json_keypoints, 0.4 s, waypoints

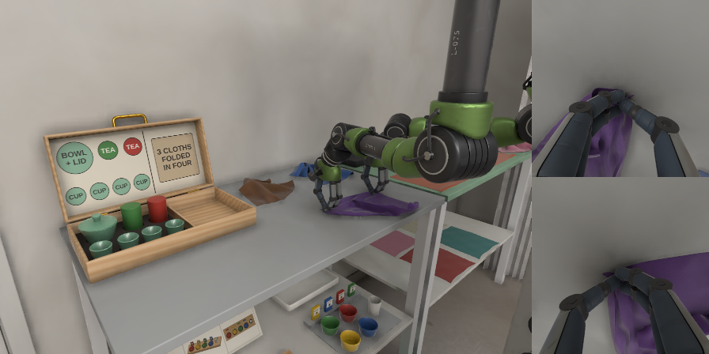R 440 -107 867, -2 0 -100, -100 2 2, 0, tips 0 -8 144, 12 2 145, -12 4 146. L 447 120 868, -2 0 -100, 100 1 -2, 0, tips 0 7 144, 12 -3 147, -12 -4 146. Base. Camera -204 841 1290, 76 -57 -32, -60 -80 -1
{"right": {"points": [442.2, -106.6, 986.9, 449.7, -106.8, 866.7, 429.7, -106.3, 867.1], "thumb": [0.0, -8.3, 144.1], "index": [11.5, 2.1, 145.4], "middle": [-11.5, 4.2, 146.4]}, "left": {"points": [449.9, 119.9, 987.5, 457.0, 119.7, 867.3, 437.0, 119.5, 867.8], "thumb": [0.0, 6.6, 144.4], "index": [11.5, -2.8, 146.7], "middle": [-11.5, -3.8, 146.4]}, "base": [0.0, 0.0, 0.000]}

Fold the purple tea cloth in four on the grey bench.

{"right": {"points": [444.9, -105.5, 1002.1, 452.9, -105.8, 882.0, 432.9, -105.3, 882.3], "thumb": [0.0, 12.4, 132.4], "index": [11.5, -12.7, 136.9], "middle": [-11.5, -14.0, 137.3]}, "left": {"points": [451.4, 120.5, 1003.0, 459.3, 120.2, 882.8, 439.3, 120.0, 883.2], "thumb": [0.0, -15.4, 131.7], "index": [11.5, 16.2, 136.2], "middle": [-11.5, 12.9, 137.7]}, "base": [0.0, -0.1, 0.000]}
